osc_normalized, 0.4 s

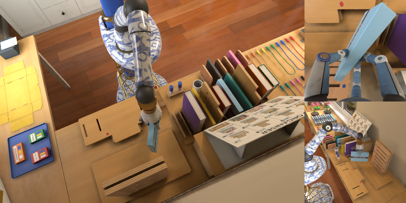R 615 -66 212, 13 1 -99, 50 86 7, 17, tips 0 -26 146, 7 10 140, -6 10 140. Base. Camera 929 -125 1129, -42 9 -90, 39 92 -9

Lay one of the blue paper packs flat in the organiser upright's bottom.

[0.048, -0.355, -0.037, 0.033, -0.037, -0.364, 0.96, 0.000, 0.000, 0.000, 0.001, 0.006, 0.002, 0.000, 0.000, 0.000, 0.000, 0.000, 0.000]
